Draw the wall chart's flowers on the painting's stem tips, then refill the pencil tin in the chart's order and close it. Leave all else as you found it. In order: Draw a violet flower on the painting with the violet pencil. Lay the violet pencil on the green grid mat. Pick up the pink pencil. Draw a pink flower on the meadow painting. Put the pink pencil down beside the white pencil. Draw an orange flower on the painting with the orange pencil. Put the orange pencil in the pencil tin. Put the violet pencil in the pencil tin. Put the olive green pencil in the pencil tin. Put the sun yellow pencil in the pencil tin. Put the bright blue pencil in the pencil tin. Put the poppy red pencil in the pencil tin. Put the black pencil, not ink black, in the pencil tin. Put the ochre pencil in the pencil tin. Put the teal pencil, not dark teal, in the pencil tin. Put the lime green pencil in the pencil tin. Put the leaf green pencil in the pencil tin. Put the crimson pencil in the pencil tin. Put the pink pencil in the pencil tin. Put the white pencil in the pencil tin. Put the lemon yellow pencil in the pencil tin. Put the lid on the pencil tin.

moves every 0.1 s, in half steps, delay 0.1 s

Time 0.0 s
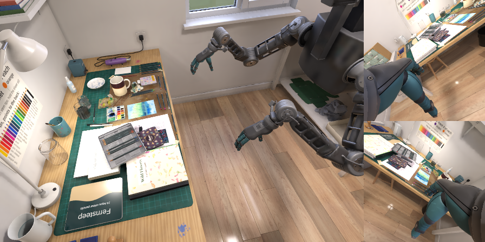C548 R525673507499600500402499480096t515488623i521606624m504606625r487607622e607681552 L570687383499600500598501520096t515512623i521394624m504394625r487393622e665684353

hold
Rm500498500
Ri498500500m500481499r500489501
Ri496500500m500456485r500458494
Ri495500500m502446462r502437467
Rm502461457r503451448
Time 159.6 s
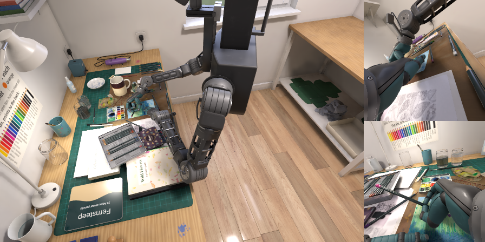C548 R414723470509571430401500488000t517537605i519553607m507545563r490543556e518688541 L446732465485596522555527421021t555396575i524366608m505354609r485365607e505697353

R500502500
hold
hold
R504502497
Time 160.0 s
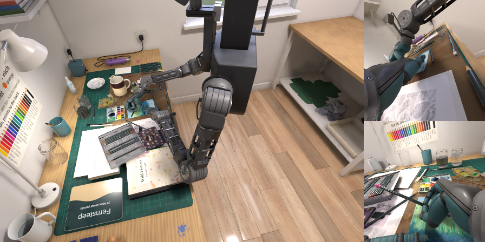C548 R413723471509571430401500488000t517537605i519553607m507545563r490543556e518688541 L446732465485596522555527421021t555396575i524366608m505354609r485365607e505697353

hold
hold
R502502500
hold
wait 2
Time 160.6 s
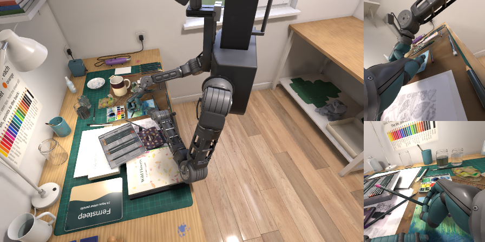C548 R413723470509571430401500488000t517537605i519553607m507545563r490543556e518688541 L446732465485596522555527421021t555396575i524366608m505354609r485365607e505697353

hold
R504502499t502516490i503485491
hold
R504504497
R504504497
hold
R504502501
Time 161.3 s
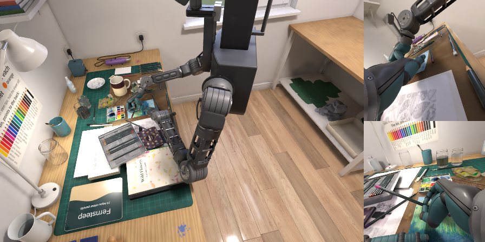C548 R414723470509571430401500488000t517537606i519553607m507545563r490543556e518688541 L446732465485596522555527421021t555396575i524366608m505354609r485365607e505697353

hold
R502502502
R500502500
R500502498
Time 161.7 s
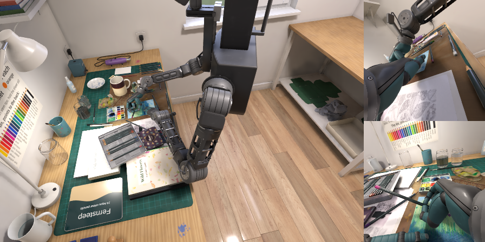C548 R414723471509571430401500488000t517537606i519553607m507545563r490543556e518688541 L446732465485596522555527421021t555396575i524366608m505354609r485365607e505697353

R503502495
hold
R504502499
hold
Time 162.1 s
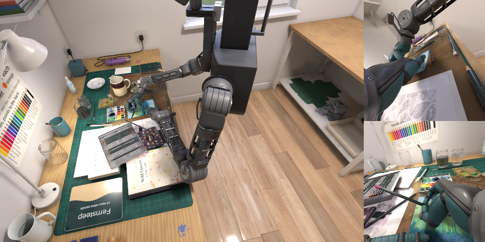C548 R414723470509571430401500488000t517537606i519553607m507545563r490543556e518688541 L446732465485596522555527421021t555396575i524366608m505354609r485365607e505697353

hold
hold
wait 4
R500500498
R502500498
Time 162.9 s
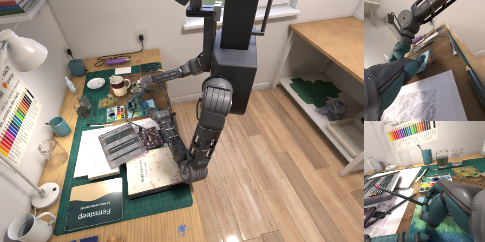C548 R413723470509571430401500488000t517537606i519553608m507545563r490543556e518688541 L446732465485596522555527421021t555396575i524366608m505354609r485365607e505697353

R504502497
R506502499
R506502501
R503502504
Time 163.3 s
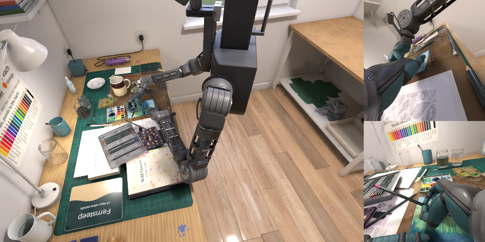C548 R414723470509571430401500487000t517537606i519553608m507545563r490543556e518688541 L446732465485596522555527421021t555396575i524366608m505354609r485365607e505697353

hold
R498502500
R499502496
R503502493
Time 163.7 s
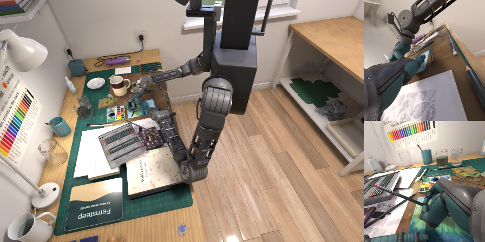C548 R413723470509571430401500488000t517537606i519553608m507545563r490543556e518688541 L446732465485596522555527421021t555396575i524366608m505354609r485365607e505697353

hold
R508502499
R507502503
R503502504t503517489i503486491
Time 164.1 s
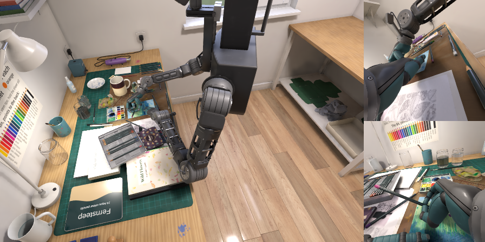C548 R414723470509571430401500488000t517537606i519553608m507545563r490543556e518688541 L446732465485596522555527421021t555396575i524366608m505354609r485365607e505697353

R499502504
R498502498
R499502494
R503502491
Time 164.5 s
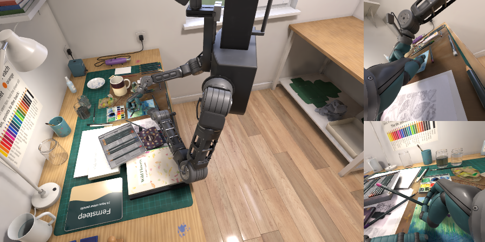C548 R413723470509571430401500488000t518537606i519553608m507545563r490543556e518688541 L446732465485596522555527421021t555396575i524366608m505354609r485365607e505697353

R505502495
R508502499
R509502505
R503502506
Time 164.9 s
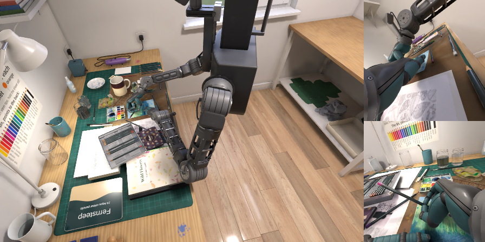C548 R414723470509571430401500488000t518537606i519553608m507545563r490543556e519688541 L446732465485596522555527421021t555396575i524366608m505354609r485365607e505697353

R499502504
R496502499
R497502494
R503502491
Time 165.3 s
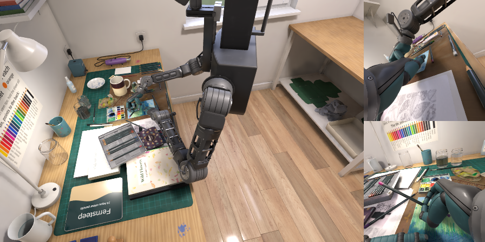C548 R413723470509571430401500488000t518537606i519553608m507545563r490543556e518688541 L446732465485596522555527421021t555396575i524366608m505354609r485365607e505697353

R507502493
R510502498
R509502505
R503502508
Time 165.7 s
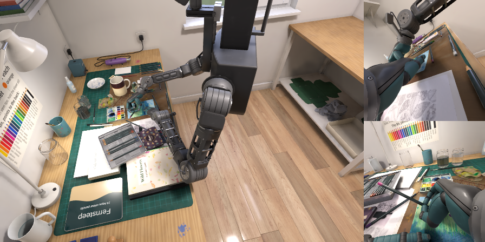C548 R414723470509571430401500488000t518537606i519553608m507545563r490543556e519688541 L446732465485596522555527421021t555396575i524366608m505354609r485365607e505697353

R497502507
R494502499
R495502493
R502502490
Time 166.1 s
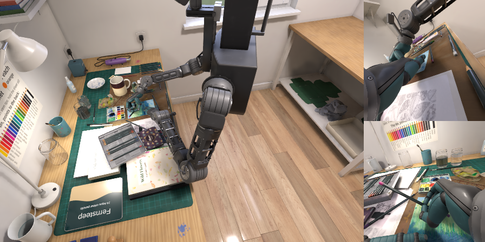C548 R413723470509571430401500488000t518537606i519553608m507545563r490543556e518688541 L446732465485596522555527421021t555396575i524366608m505354609r485365607e505697353

R509502491
R514502498
R511502506
R504502510
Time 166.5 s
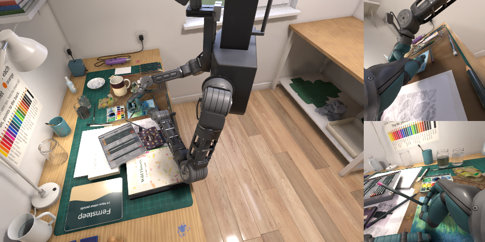C548 R414723470509571430401500488000t518537606i519553608m507545563r490543556e519688542 L446732465485596522555527421021t555396575i524366608m505354609r485365607e505697353

R495502507
R492502499
R495502491
R502502488
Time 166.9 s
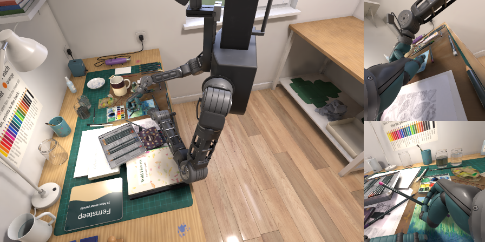C548 R413723470509571430401500488000t518537606i519553608m507545563r490543556e518688541 L446732465485596522555527421021t555396575i524366608m505354609r485365607e505697353

R509502491
R514502498
R511502506
R504502512
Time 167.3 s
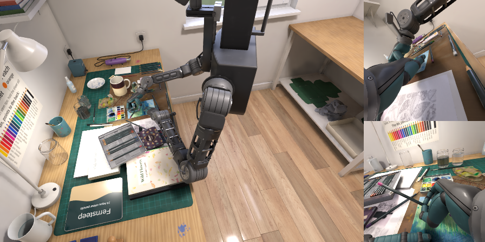C548 R414723470509571430401500488000t518537606i519553608m507545563r490543556e519688541 L446732465485596522555527421021t555396575i524366608m505354609r485365607e505697353

R495502509
R492502499
R493502491
R502502488
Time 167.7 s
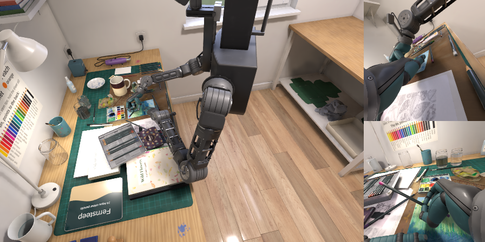C548 R413723470509571430401500488000t518537606i519553608m507545563r490543556e518688541 L446732465485596522555527421021t555396575i524366608m505354609r485365607e505697353

R511502490
R516502498
R511502506
R504502510
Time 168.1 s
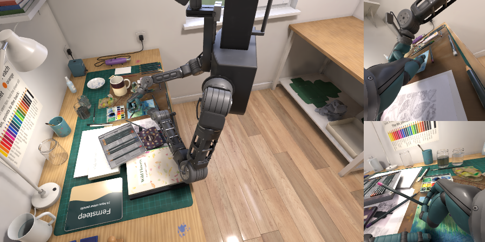C548 R414723470509571430401500488000t518537606i519553608m507545563r490543556e519688541 L446732465485596522555527421021t555396575i524366608m505354609r485365607e505697353

R495502507
R494502499
R497502494
R503502491
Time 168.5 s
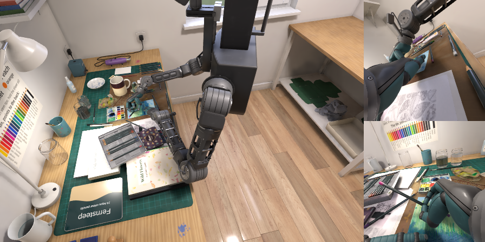C548 R413723470509571430401500488000t518537606i519553608m507545563r490543556e518688541 L446732465485596522555527421021t555396575i524366608m505354609r485365607e505697353

R505502495
R508502499
hold
R502502502
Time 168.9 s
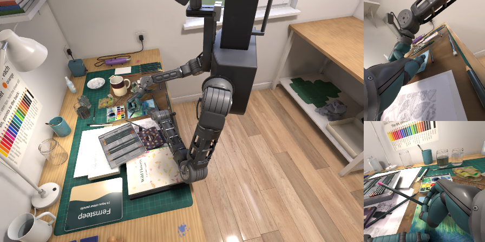C548 R414723470509571430401500488000t518537606i519553608m507545563r490543556e518688541 L446732465485596522555527421021t555396575i524366608m505354609r485365607e505697353

R500502502
R500502500
R500502498t501517488
R504502497
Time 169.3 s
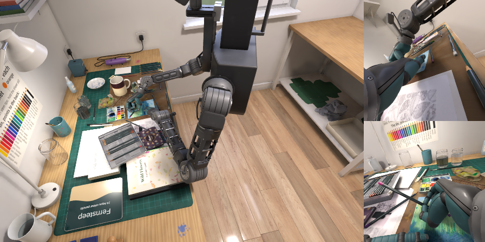C548 R413723470509571430401500488000t518537605i519553608m507545563r490543556e518688541 L446732465485596522555527421021t555396575i524366608m505354609r485365607e505697353

R506502499
R506500499
R504496499
R502492500
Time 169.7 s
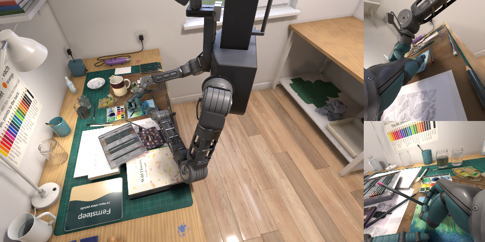C548 R414722470509571430401500488000t518537605i519553608m507545563r490543556e518688541 L446732465485596522555527421021t555396575i524366608m505354609r485365607e505697353

R502488500
hold
hold
hold
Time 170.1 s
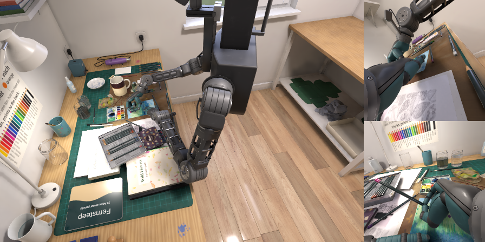C548 R414721470509571430401500488000t517537605i519553608m507545563r490543556e518688542 L446732465485596522555527421021t555396575i524366608m505354609r485365607e505697353

hold
hold
R502498498
hold
R502500498
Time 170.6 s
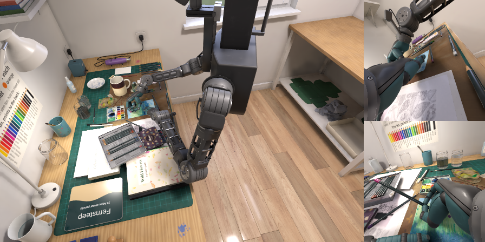C548 R414720470509571430401500488000t517538605i519553608m507545563r490543556e518688542 L446732465485596522555527421021t555396575i524366608m505354609r485365607e505697353

hold
hold
R496492503
R487484508
R470476517
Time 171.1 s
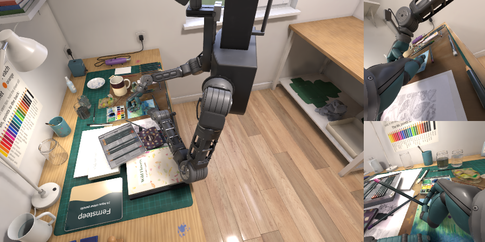C548 R412719471509571430401500488000t517538605i519553608m507545563r490543556e517687542 L446732465485596522555527421021t555396575i524366608m505354609r485365607e505697353

R461472522
R457470523
R461476520500500502500
R472484515
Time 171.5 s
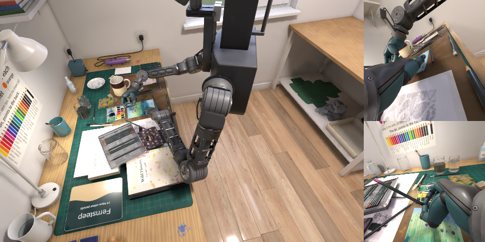C548 R405713475509571430401500487000t517538605i519553608m507545563r490543556e510683541 L446732465485596522555527421021t555396575i524366608m505354609r485365607e505697353

R481490511
R493494505
hold
hold
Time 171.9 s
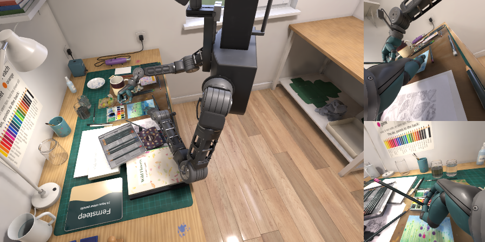C548 R401711477509571430401499487000t517538605i519553608m507545563r490543556e508682540 L446732465485596522555527421021t555396575i524366608m505354609r485365607e505697353

hold
hold
R510514502
R519526505
R526536508
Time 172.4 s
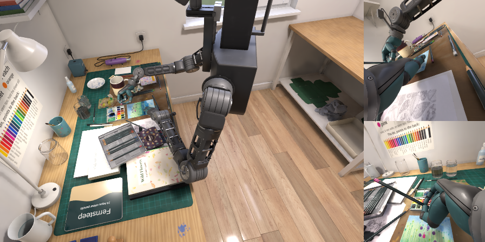C548 R402713478509571430401500487000t517538605i519553608m507545563r490543556e510683541 L446732465485596522555527421021t555396575i524366608m505354609r485365607e505697353

R526536510500502498500e522508513
R524534510
R519526507
R512518500
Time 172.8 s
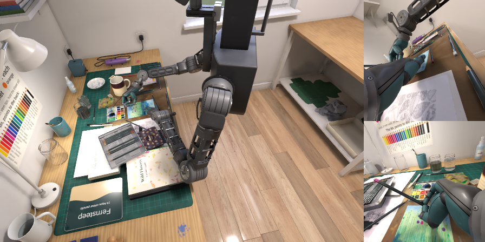C548 R407720480509571430401500488000t517538605i519553608m507545563r490543556e514685542 L446732465485596522555527421021t555396575i524366608m505354609r485365607e505697353

R506510499
R502508500
R502506500
hold
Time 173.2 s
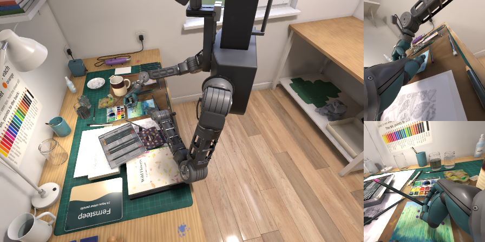C548 R407722480509571430401500488000t517538605i519553608m507545563r490543556e515685542 L446732465485596522555527421021t555396575i524366608m505354609r485365607e505697353

hold
hold
hold
hold
hold
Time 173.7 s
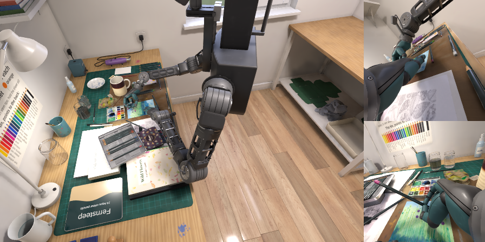C548 R407722480509571430401500488000t517538605i519553608m507545563r490543556e515685542 L446732465485596522555527421021t555396575i524366608m505354609r485365607e505697353

hold
R504504499
hold
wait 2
R502502498
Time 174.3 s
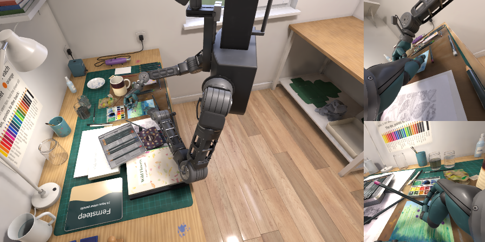C548 R408722480509571430401500488000t517537605i519553608m507545563r490543556e515685542 L446732465485596522555527421021t555396575i524366608m505354609r485365607e505697353

hold
R503502495
R505502495
R506502499
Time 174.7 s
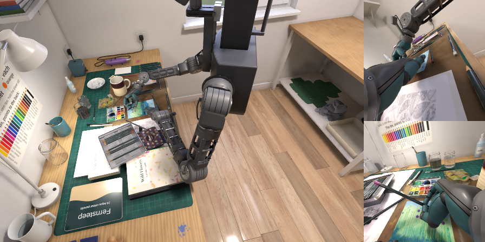C548 R408722479509571430401500488000t517537605i519553608m507545563r490543556e515686542 L446732465485596522555527421021t555396575i524366608m505354609r485365607e505697353

R507502503
R503502504
R500502502
R498500498
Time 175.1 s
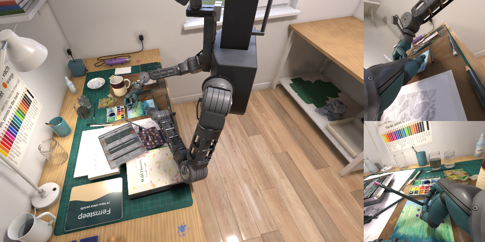C548 R408722480509571430401500488000t517537605i519553608m507545563r490543556e515686542 L446732465485596522555527421021t555396575i524366608m505354609r485365607e505697353

R499502496t503516489
R501502494
R505502495
R508502499
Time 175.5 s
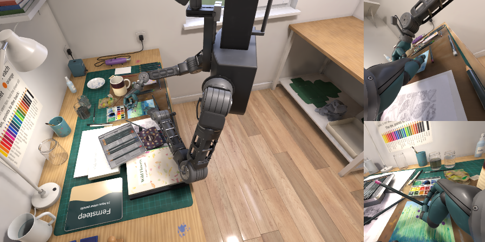C548 R407722479509571430401500488000t517537605i519553608m507545563r490543556e515686542 L446732465485596522555527421021t555396575i524366608m505354609r485365607e505697353

R509502503
R503502504
R499502504
R496500499
